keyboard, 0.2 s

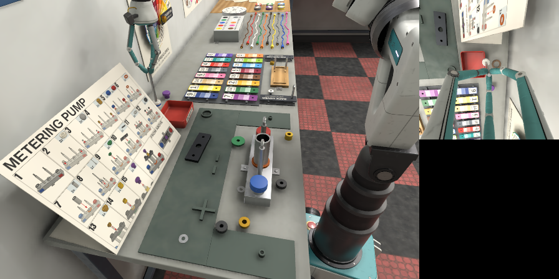R -228 352 763, -11 99 -8, -73 -3 68, 5, tips 0 -9 199, 6 4 199, -8 5 200. Base. Camera 550, -5 66 75, 100 7 0

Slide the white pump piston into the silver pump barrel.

> d12 r5 s10
